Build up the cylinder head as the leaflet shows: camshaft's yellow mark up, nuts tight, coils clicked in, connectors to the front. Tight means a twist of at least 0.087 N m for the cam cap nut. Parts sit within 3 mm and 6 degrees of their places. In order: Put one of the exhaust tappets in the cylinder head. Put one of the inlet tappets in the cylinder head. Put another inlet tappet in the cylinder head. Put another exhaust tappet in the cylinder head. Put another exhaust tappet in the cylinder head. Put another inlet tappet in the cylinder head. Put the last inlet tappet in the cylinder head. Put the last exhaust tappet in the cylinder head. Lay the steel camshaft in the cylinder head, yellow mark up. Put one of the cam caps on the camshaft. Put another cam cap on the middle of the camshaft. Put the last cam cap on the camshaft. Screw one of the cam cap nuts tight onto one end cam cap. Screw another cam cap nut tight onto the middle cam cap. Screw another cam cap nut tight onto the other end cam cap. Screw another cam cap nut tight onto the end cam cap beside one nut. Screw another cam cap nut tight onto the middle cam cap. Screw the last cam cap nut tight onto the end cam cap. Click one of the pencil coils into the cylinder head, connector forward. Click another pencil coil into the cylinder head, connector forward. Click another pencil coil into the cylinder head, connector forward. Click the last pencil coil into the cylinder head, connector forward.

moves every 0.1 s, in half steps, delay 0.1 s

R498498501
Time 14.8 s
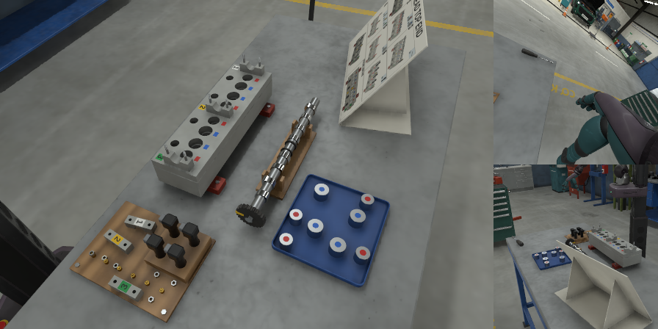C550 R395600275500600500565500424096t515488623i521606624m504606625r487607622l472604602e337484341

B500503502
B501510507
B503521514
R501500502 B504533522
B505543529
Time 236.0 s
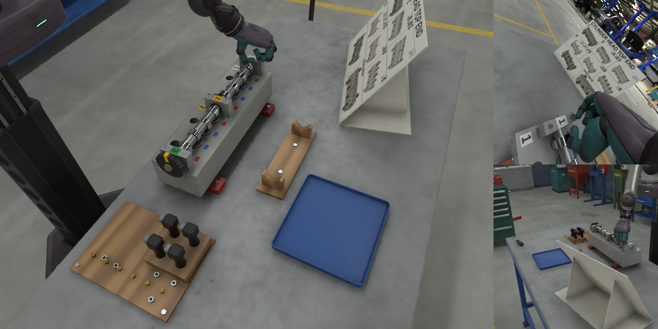C550 R504641458503600501597497523005t518533606i518562608m506543574r490540566l479539560e430516439

R508500525
R492498525
R489496526
R494496530
R496496532t503501500
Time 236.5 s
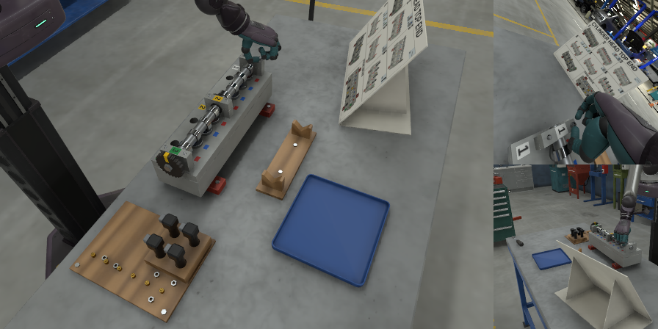C550 R505642462503600500597497524006t515532607i518561608m506543574r490540566l479539560e429517443

R483496518
R463498499t502502499
R466496481t500501500
R484496475t499500500
R501498473
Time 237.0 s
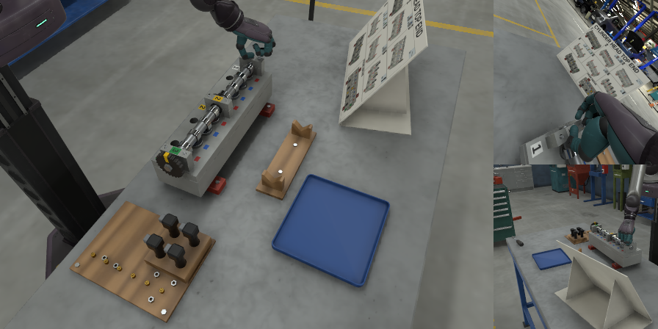C550 R501641464503600501597497524004t518533607i518561608m506543574r490540566l479539560e428515445

R507500475
R503500466
R502500461
R519500466
R533502486
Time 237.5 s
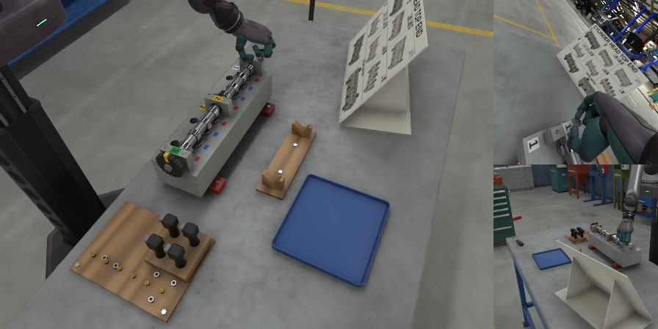C550 R503641460503600500597497524006t518533607i518564609m506543574r490540566l479539560e429516439

R528498513
R508498525
R493496527
R489496526
R492498529
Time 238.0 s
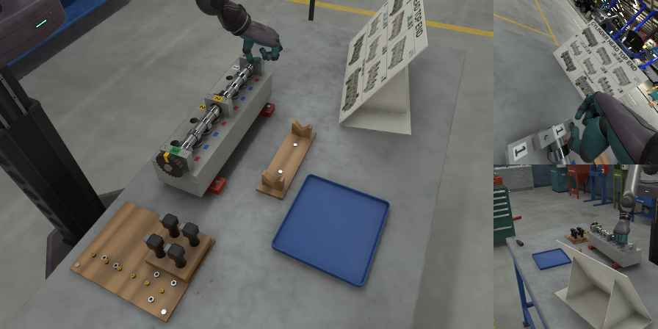C550 R506642462503600500597497524006t515532607i518561608m506543574r490540566l479539560e430517442

R494498531t503501499
R480498520t504502499
R465498501
R468496481t500501500
R486496476
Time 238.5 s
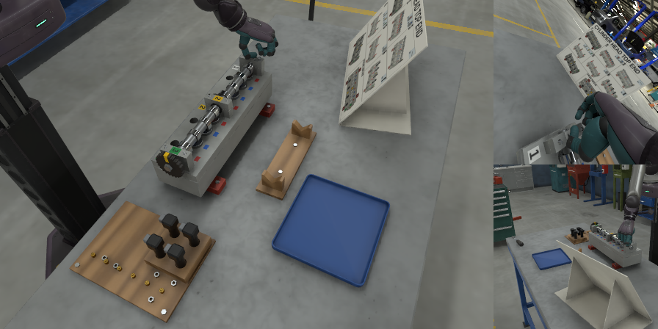C550 R501641465503600501597497524004t518533606i518561608m506543574r490540566l479539560e428516446

R501498473
R507498475
R503500466
R502500461
R516500471
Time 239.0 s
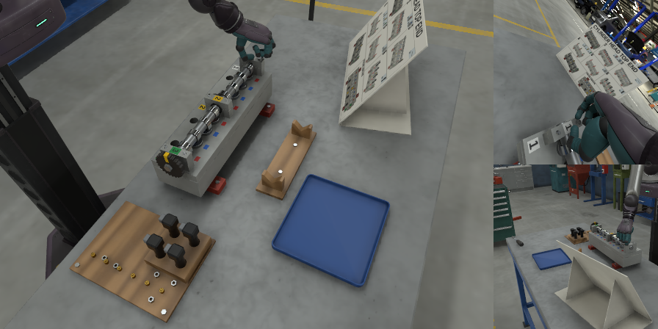C550 R502641461503600500597497524005t518533606i518563609m506543574r490540566l479539560e429515440

R532500498i500497499
R528498518i500499500
R509500523
R492498525
R487496526t501500500
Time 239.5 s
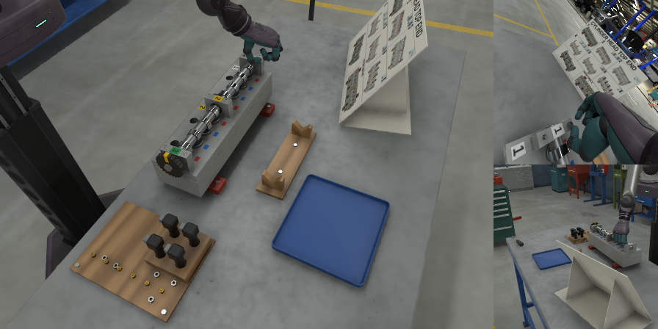C550 R506642461503600500597497524004t515533606i518561608m506543574r490540566l479539560e430518440

R491496533t503500500
R493496533t505500500
R492496516t508501499
R490496489
R486498474t501501499
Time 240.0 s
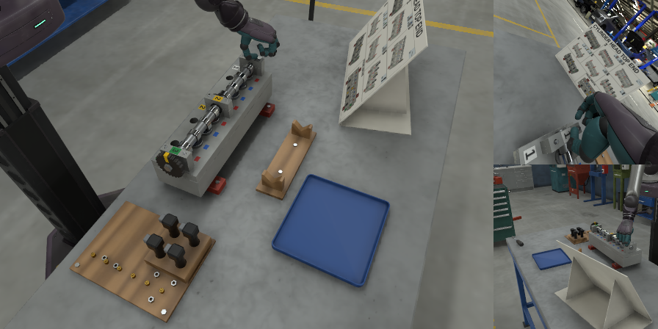C550 R505641465503600501597497524005t519532606i518561608m506543574r490540566l479539560e429517444

Rt499500500
Rt498500500
hold
R498498499
hold
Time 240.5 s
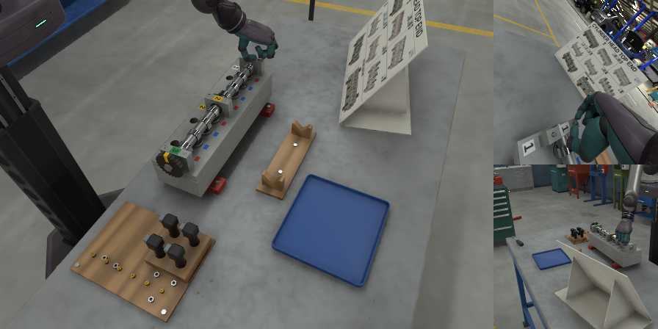C550 R504641462503600501597497524005t518533606i518561608m506543574r490540566l479539560e429516443

hold
hold
R497496497
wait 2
R497498497
hold
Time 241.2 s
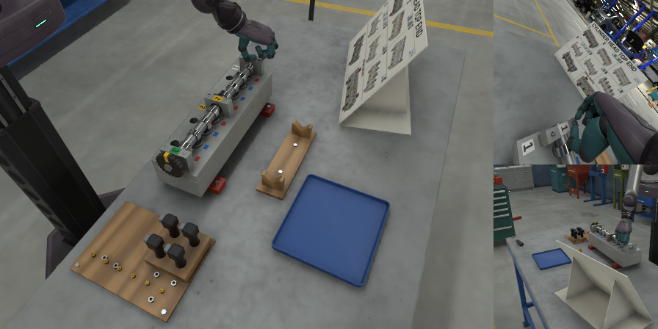C550 R504641462503600501597497524005t518533606i518561608m506543574r490540566l479539560e429516442

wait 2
R483500510
R473500516
R479500511
R491500496
R505498481i500499499
